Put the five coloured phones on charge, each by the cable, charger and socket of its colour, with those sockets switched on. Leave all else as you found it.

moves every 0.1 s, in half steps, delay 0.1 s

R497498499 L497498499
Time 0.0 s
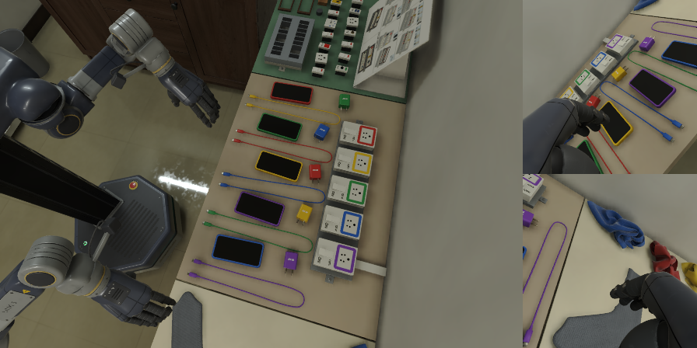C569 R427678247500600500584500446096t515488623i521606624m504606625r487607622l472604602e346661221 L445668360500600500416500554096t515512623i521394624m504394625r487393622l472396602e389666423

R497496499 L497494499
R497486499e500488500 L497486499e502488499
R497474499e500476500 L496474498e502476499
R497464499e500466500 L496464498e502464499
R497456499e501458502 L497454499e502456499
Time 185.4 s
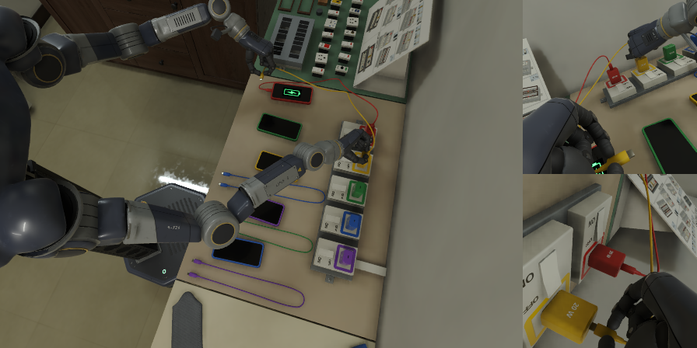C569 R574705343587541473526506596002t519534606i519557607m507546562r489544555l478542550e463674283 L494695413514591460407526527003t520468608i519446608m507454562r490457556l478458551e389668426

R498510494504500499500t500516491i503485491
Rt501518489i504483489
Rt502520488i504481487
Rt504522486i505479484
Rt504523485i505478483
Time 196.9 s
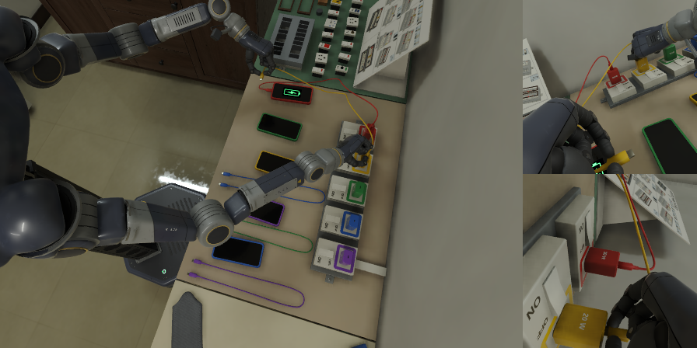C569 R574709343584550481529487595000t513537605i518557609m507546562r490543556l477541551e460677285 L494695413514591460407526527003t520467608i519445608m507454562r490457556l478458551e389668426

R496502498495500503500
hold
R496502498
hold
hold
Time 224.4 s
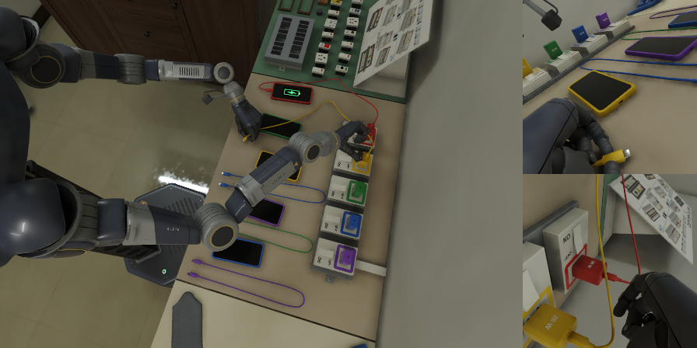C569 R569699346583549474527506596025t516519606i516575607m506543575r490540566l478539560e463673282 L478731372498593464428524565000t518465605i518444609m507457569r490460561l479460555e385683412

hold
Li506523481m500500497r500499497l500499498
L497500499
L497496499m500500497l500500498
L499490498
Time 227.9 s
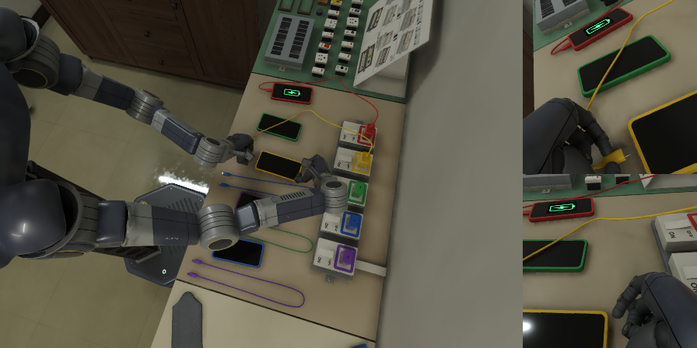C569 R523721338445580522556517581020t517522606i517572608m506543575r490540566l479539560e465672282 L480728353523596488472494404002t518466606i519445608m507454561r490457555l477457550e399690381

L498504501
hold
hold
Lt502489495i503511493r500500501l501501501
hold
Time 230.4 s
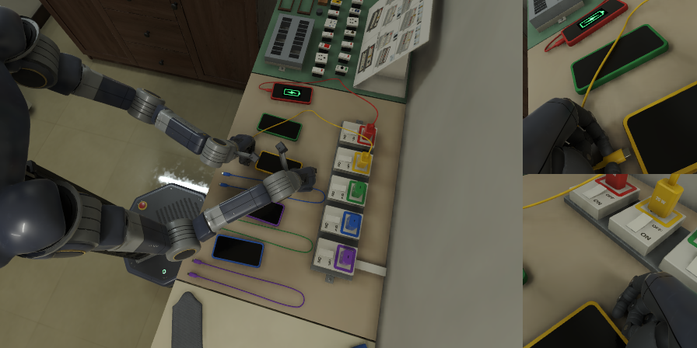C569 R519729338478589539597517517020t517522606i517572608m506543575r490540566l479539560e436695278 L480731354517598487469493405001t519466607i519445608m507455562r490457556l478458551e400689381

R493516500
R492516498
R493518500
Rt498498503
Rt497498503
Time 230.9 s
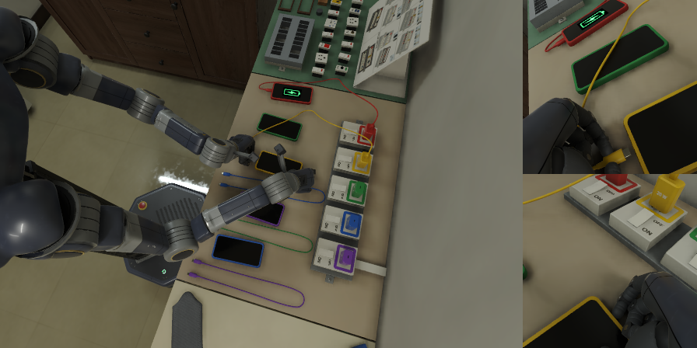C569 R518730338478589539597516517020t519523604i517572608m506543575r490540566l479539560e435695278 L480731354517598487469493405001t519466607i519445608m507455562r490457556l478458551e400689381

hold
Rt496498504
Rt496497504
hold
R493518500t496497504
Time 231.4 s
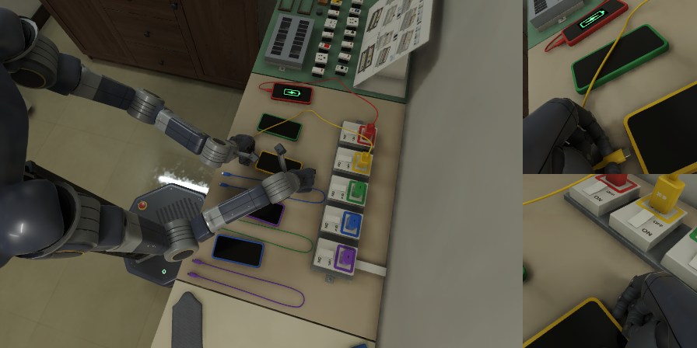C569 R518730338478589539597516517020t518522605i517572608m506543575r490540566l479539560e435695278 L480731354517598487469493405001t519466607i519445608m507455562r490457556l478458551e400689381

Rt496497505
Rt495497505
hold
L500500500
Rt495497504 L502500499
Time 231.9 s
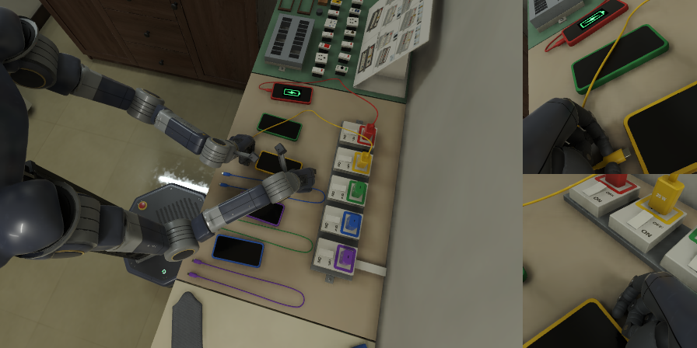C569 R518730338478589540597516517021t517522606i517572608m506543575r490540566l479539560e436695278 L480731354517598487469493405001t519466607i519445608m507455562r490457556l478458551e400689381

hold
Rt495497504
hold
hold
L501500502498500501500
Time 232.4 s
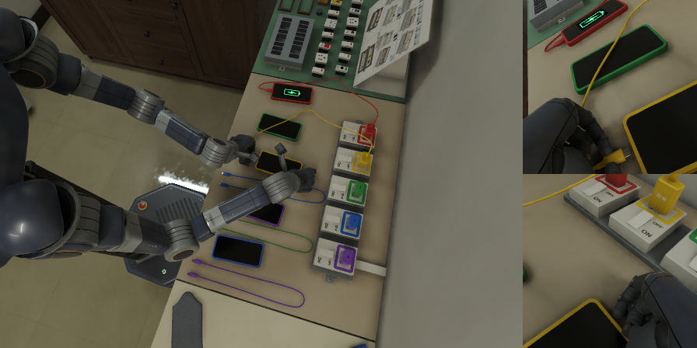C569 R518730338478589540597516517021t517522606i517572608m506543575r490540566l479539560e436695278 L481731354517598487469493405001t519466607i519445608m507455562r490457556l478458551e401689381

Rt495496505
L503500501498502501500
Rt494496504 L503502498
L504500499
L503500498500498500500e509494503
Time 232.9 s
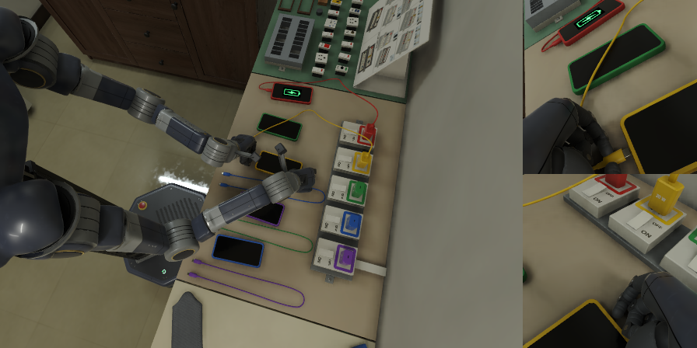C569 R518729338478589540597516517021t517522607i517572608m506543575r490540566l479539560e436695278 L481731354516598486469492405001t519466607i519445608m507455562r490457556l478458551e401689381

L505500497500496500500
R487524499 L507498495500494500500t502487494i503512492
L507498495500494500500t502485492i503514490m500500501
L507498495500496500500t503482490i504516488
Rt495495503 Lt504480489i504518487
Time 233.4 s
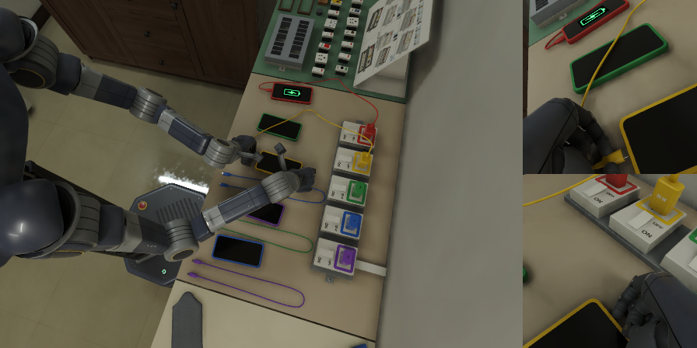C569 R518729338478589540597516517020t516523606i517572608m506543575r490540566l479539560e435695278 L482731354516598487473492404001t518466606i519445608m507455562r490457556l478458551e403687380

Lt504479488i505520485
Lt505477486i506522483
Rt496494504 L505498497500500500500
hold
Ri500499499
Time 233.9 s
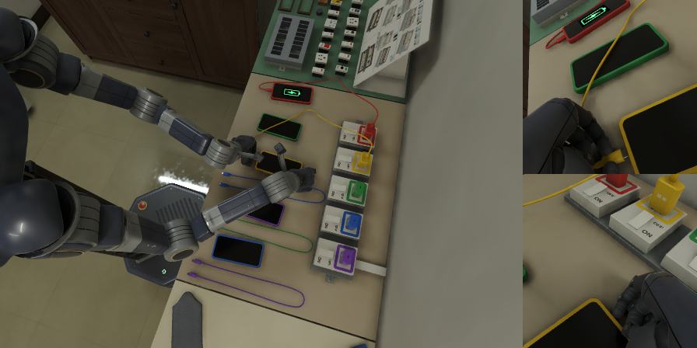C569 R518730338478589540597516517020t516523606i517573608m506543575r490540566l479539560e435695278 L482731353516598487474492404000t518465606i519445608m507455563r490457556l478458551e404687380

Rt496494503 L505498497499500498500
Rt496493503i500499500 L505498497493498497500
L506498498489496498500
Rt499499501i500497499m500500499r500500499l500500499 L506498498494500499500
Rt500504500i501493498m500500497r500500497l500500497 L506500498501506502500
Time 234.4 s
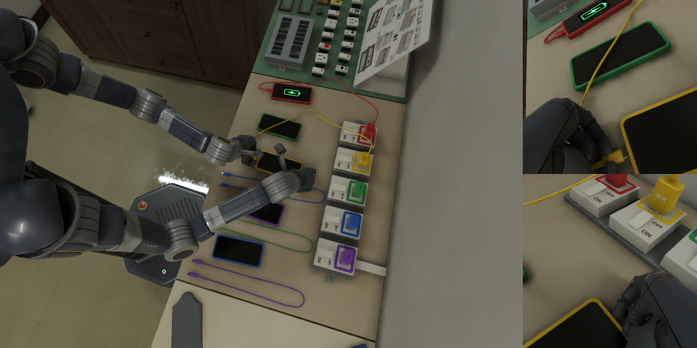C569 R518730338478589539597516517020t517523606i517572608m506543574r490540566l479539560e435695278 L482731353517597483475487404000t518465606i519445608m507455563r490457556l478458551e403688381

Rt501509498i502489496l501500497 L508498497507506503500
Rt500508499m500500497r500500497 L508498497508506502500
Rt499504500i502491497m500500497r500500497l501501497 L505498497502502499500
Rt498500502i501494499m500500497r500500497 L503498498493498497500
Rt498498502i501496499m500500497r500500497
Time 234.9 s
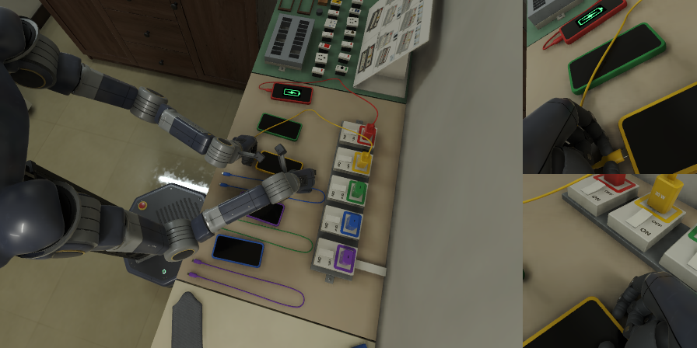C569 R519730338479589540597516516014t519528603i517571607m506544570r490540561l479540555e435695278 L482731353515598484473489404000t518465606i519445608m507455563r490457556l478458551e403687380

Rt498496503i500497500m500500497r500500497l500500498
Rt498495503i500498500m500500497r500501498l500500498
Ri500499500m500501498l500501499
Rt498494503m500501500r499502500
Ri500499500m500500502r499501502l500500502
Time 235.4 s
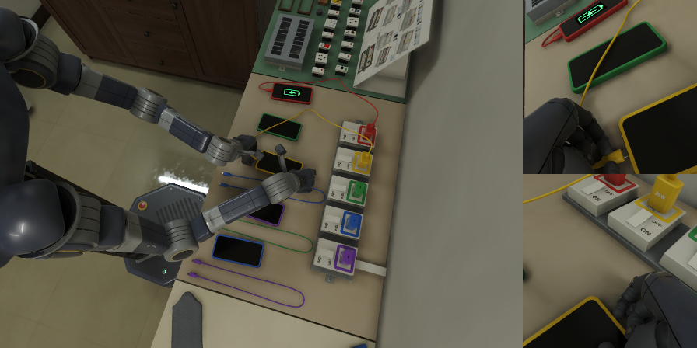C569 R518730338479589540597516516016t519527603i517572607m506544566r490541559l479541553e435695278 L482731353515597484473488404000t518465606i519445608m507455563r490457556l478458551e403687381

Ri500499500m500499503r500500503 L505500497499500498500
Rm500499503l500499503 L505500497495498496500
Rm500500503r500500502 L504500495491496494500
Rt498497502i501497499m500500501 L504500495495500496500
Rt498500502i501495499m500500499r500500499l501500499 L505500497503506498500
